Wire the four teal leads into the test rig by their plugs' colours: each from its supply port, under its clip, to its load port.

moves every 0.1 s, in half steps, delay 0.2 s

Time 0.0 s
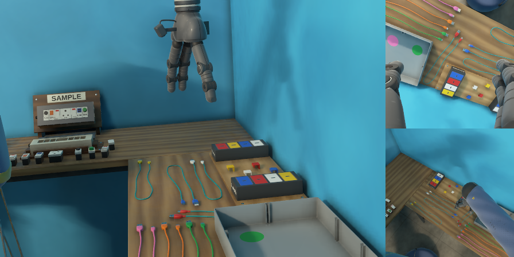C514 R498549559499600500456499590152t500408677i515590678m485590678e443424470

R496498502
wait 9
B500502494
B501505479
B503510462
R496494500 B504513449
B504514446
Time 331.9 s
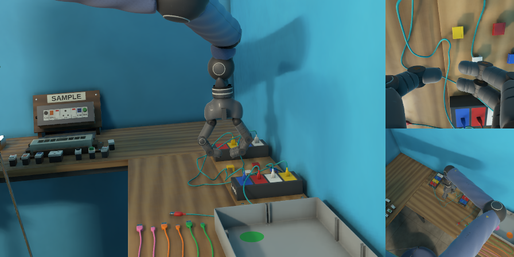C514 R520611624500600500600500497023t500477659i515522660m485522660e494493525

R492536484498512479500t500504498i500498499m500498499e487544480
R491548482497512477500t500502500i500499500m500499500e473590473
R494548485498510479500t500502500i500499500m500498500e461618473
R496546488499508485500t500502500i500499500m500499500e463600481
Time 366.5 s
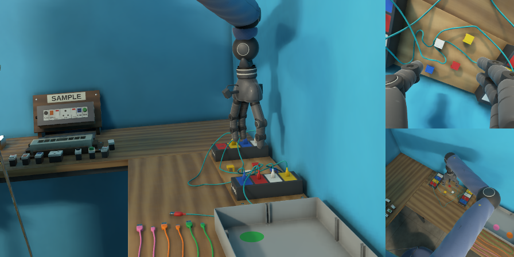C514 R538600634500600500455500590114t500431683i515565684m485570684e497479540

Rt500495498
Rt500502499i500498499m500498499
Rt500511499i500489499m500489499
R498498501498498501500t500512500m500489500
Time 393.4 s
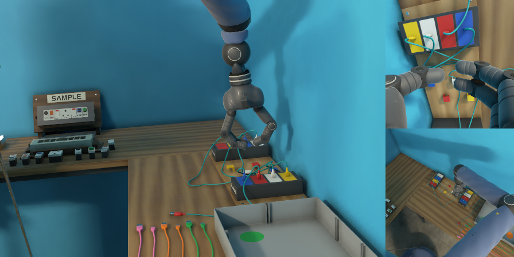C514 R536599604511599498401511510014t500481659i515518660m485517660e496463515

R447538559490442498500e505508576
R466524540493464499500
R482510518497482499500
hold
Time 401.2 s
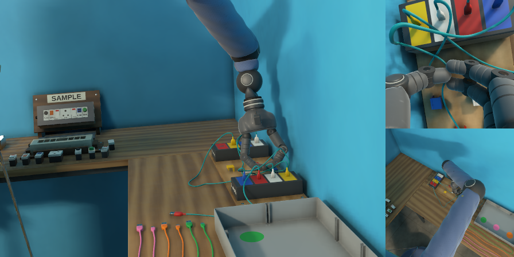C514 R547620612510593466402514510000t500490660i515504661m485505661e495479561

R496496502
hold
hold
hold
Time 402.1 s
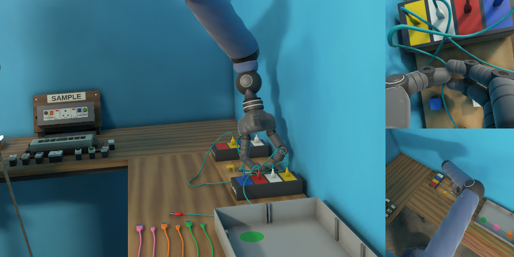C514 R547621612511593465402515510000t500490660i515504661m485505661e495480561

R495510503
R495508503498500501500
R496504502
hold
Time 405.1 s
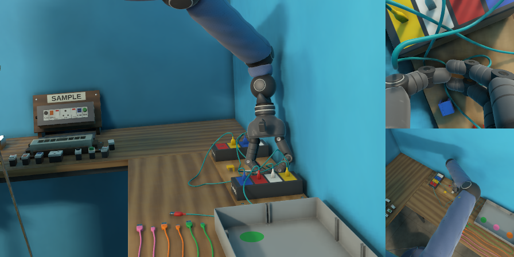C514 R549626613499595470406509532000t500490660i515503661m485505661e494486565

R514496493
R504502498500500500500 B500500500
hold
hold
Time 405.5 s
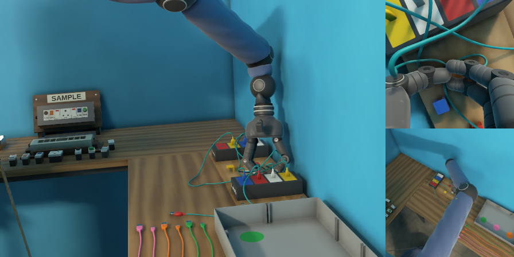C514 R547626614496596471406507535000t500490660i515503661m485505661e493489566

hold
hold
R496500502500500500500
R490500503
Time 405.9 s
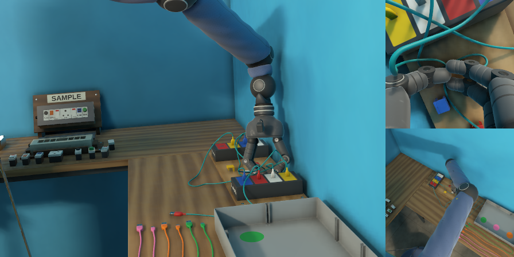C514 R548626614497596471406507534000t500490660i515503661m485505661e493489567

R485498501
R498496501
R501496502t500505497
hold
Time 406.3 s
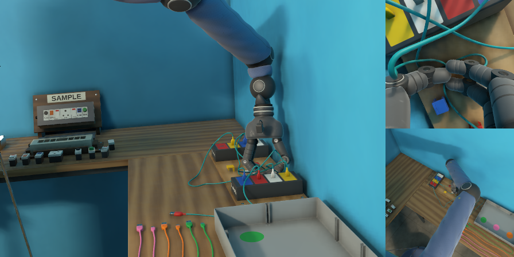C514 R547627615496596472406506534000t500490660i515503660m485505660e493488565

R500496500499498498500t500504498m500497499
R499496498500498496500i500498499
R499494494501498493500
R496492493501498493500
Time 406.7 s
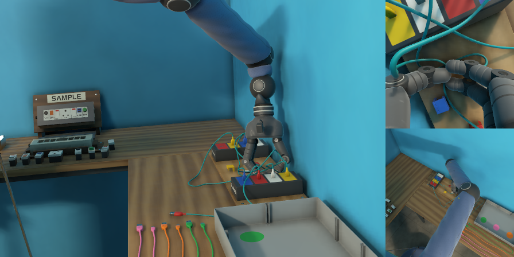C514 R548627615497596472406507533000t500490660i515503660m485505661e493488565

R498492492500498496500
R502496495
R505498497499500498500
R506500499500500496500
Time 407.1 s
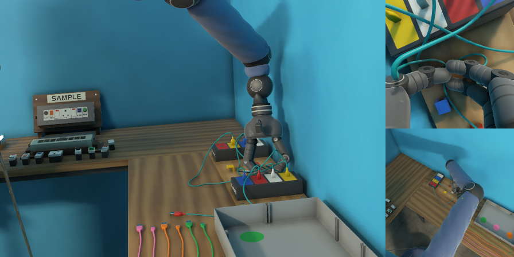C514 R548626613501596472406511532000t500490660i515503661m485505661e495486561

R504498500
R504496500
R503496501
hold
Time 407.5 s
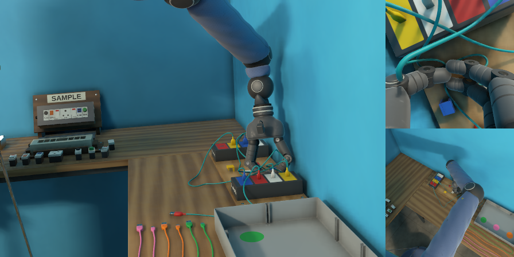C514 R550626613503596472406512532000t500490660i515503661m485505661e495486560

R498498501
hold
hold
R496496502497498499500
R496496502496498500500
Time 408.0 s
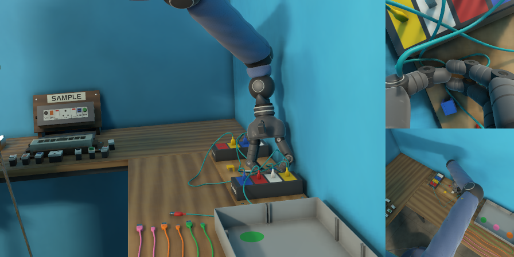C514 R551626613503596472406512532000t500490660i515503661m485505661e494486561

R496494502494498501500
R497494499491496500500
R496496500491496500500
R494496501491496500500
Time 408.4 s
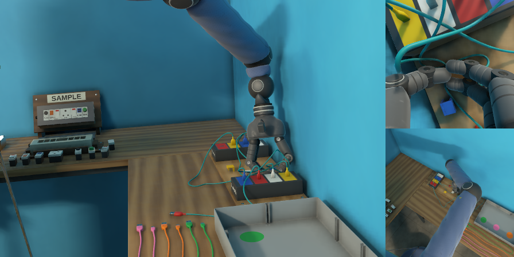C514 R550626613503595469406513530000t500490660i515503661m485505661e494486563

R497496499490498498500
R498494501490498498500
R498494501490498498500
R500494500490500498500
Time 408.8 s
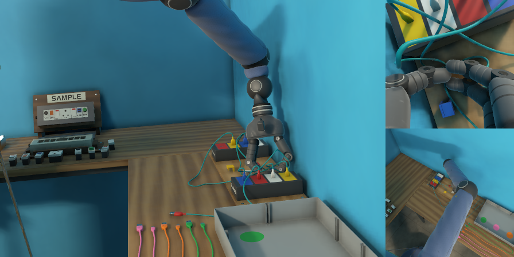C514 R550626612504593463405515527000t500490660i515503661m485505661e493487569

R500496500490500498500
R498494501490500498500
R498494501492500497500
R496496502495498498500
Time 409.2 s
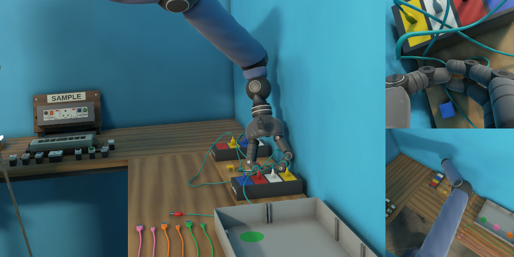C514 R551625612505590457405518525000t500490660i515503661m485505661e491489575

hold
hold
hold
R498496501499502498500
R499496503499504498500
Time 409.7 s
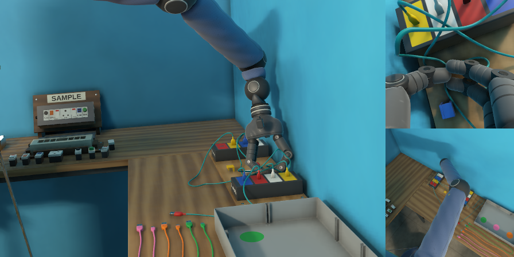C514 R551625612506589454405519524000t500490660i515503661m485505661e490489579

R498496505498506496500
R496496506498506496500
R497496508498506496500
R499498507499508494500
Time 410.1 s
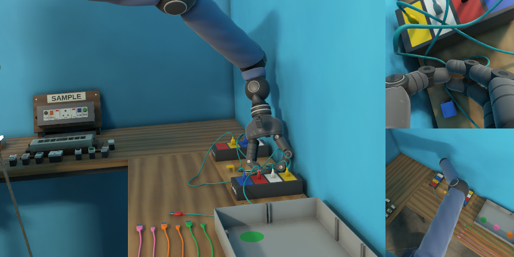C514 R551625612506588453406521527000t500491660i515503661m485505661e489490580

R499498507499508494500
R498496505499508494500
R498494505499508494500
R498494505500508496500
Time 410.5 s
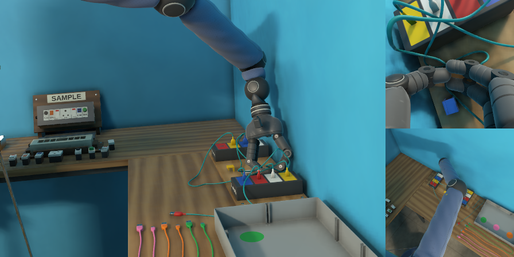C514 R551625614507588452408524531000t500490660i515503661m485505661e488491582

R498496505500508496500
R498496505500506496500
R497496504500504496500
R497496504500504496500
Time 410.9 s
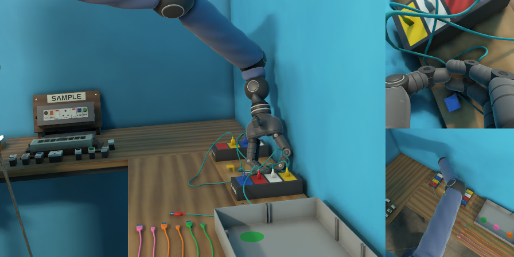C514 R551625615507587452411528537000t500490660i515503661m485505661e488492584

hold
R496496502500500500500
hold
hold
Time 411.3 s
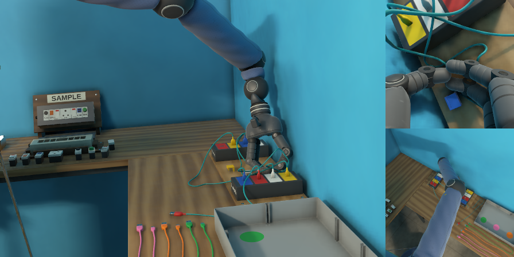C514 R551625615508587452413529539000t500490660i515503661m485505661e487492584

R497496499504504498500
R497496499505508497500
R498494496510514497500
R497494495513518495500
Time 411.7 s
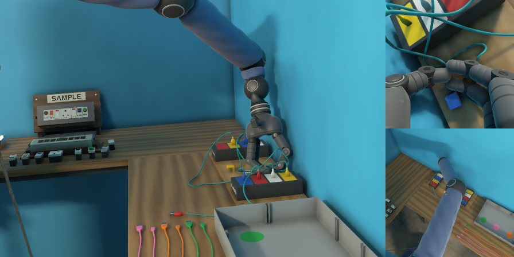C514 R552624615507588453414529541000t500490660i515503661m485505661e488492583

R499494494515520494500e513484464
R495496496516518496500e514476470
R495494498514518497500
R495494496513518495500m500497498
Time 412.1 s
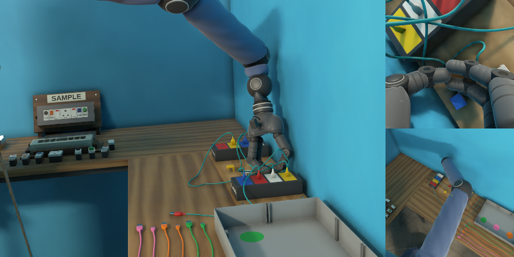C514 R552624615505592460421527554000t500491660i515503661m485505661e491489575

R495496496510514497500
R498496496506508499500
R496496502504504500500
hold
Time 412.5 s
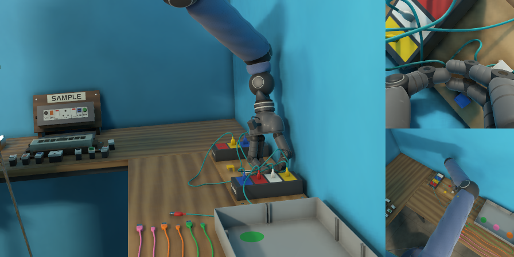C514 R551624614503595467428524565000t500491660i515503661m485505661e493486567

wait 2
Rt500502498i500499499m500499499
Rt500497498i500506499m500505499
Rt500491499i500513500m500512500
Rt500489500i500515500m500514500
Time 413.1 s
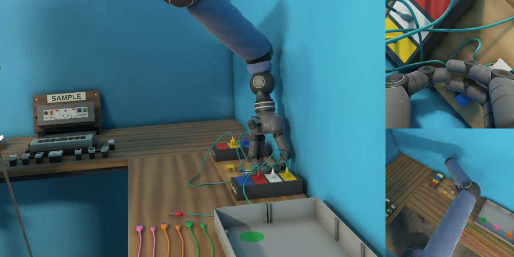C514 R551623614502595469429523566000t500491660i515504661m485505661e494485565

Rt500491500m500511500
Ri500506500
hold
hold
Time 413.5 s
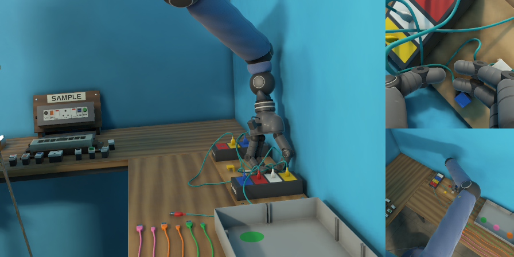C514 R551623614502595469429523566014t500481659i515517660m485517660e494485565

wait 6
R496490502
R496478502504500498500
R492462506510502497500
R485448514514504497500
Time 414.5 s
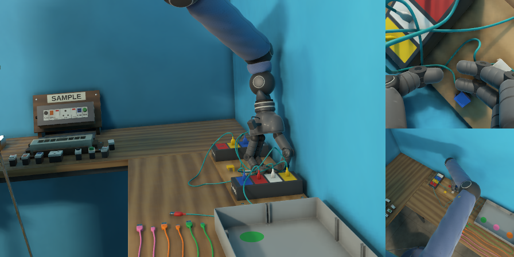C514 R551623614502595469429523566019t500479658i515519660m485520660e494485565

R480440522517506498500
R479442529520508499500
R478446536521512501500
R476452541519514502500
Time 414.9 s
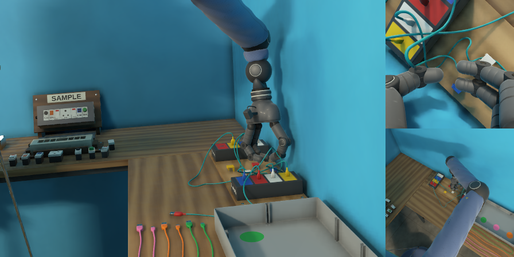C514 R549614617504597477431519570019t500479658i515519660m485520660e496478554

R475458547516518501500
R475464551514522502500e502488499
R475468553513524503500e500474513
R475468553512524501500e503482514
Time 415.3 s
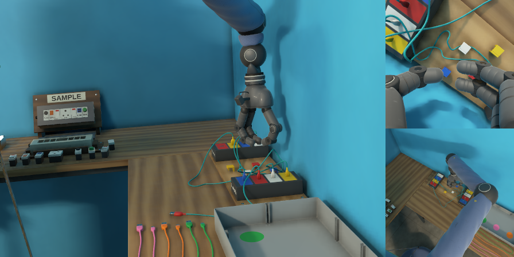C514 R545605624503599489437510577019t500479658i515519660m485520660e497474545

R477474543510520502500e501496506
R482484530508514503500
R493484517504508500500
hold
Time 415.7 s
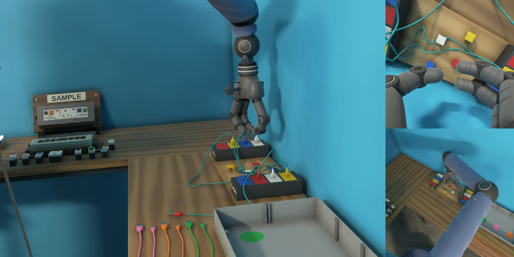C514 R539598636500600498452502588019t500479658i515520660m485520660e498470546

hold
hold
R489500510504488495500t500502500i500499500m500499500
R482502518509474491500t500504499i500497499m500498499
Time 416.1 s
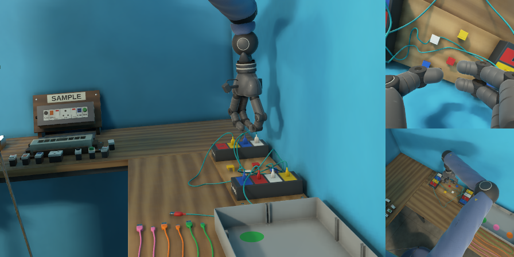C514 R539597638500600500455500590019t500479658i515520660m485520660e498470546

R474506529513458482500t500502500i500499500m500499500
R467510537516444474500m500499500
R463514542518438469500e501500462
R463516542516438465500
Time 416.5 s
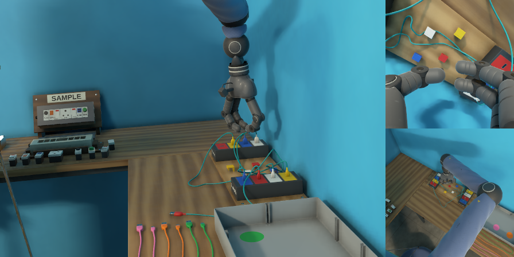C514 R535598643509599508436499577015t500481658i515518660m485519660e498469542

R465516541512440462500t500499500
R465518541509442461500
R466522540507444461500e500510487
R469522536507448461500e498512492
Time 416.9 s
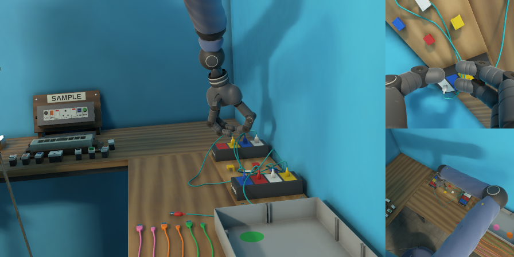C514 R529602652526593525411514542015t500481658i515518660m485518660e498469535

R475516526504462469500
R481512516502476479500
R492504511503488487500
hold
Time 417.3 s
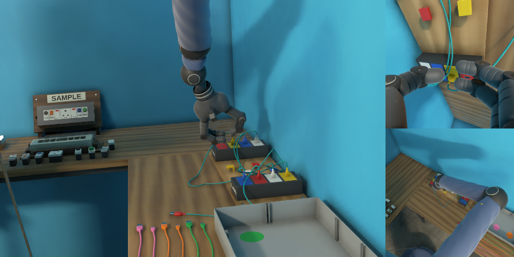C514 R524606658538584538407535513016t500480658i515518660m485518660e498470534

R498498501
R496496502500498500500
hold
R498498501500500500500
